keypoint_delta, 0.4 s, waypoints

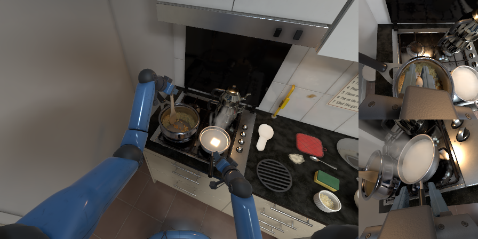R 197 710 355, -8 57 82, 76 56 -32, 42. L -28 545 655, 44 73 53, 77 -1 -64, 14. Base. Head 0 50. Camera 911, 0 77 64, 100 0 0

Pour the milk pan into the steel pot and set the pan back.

R500500500 L490500458490501508511500491 B500500500 E501500
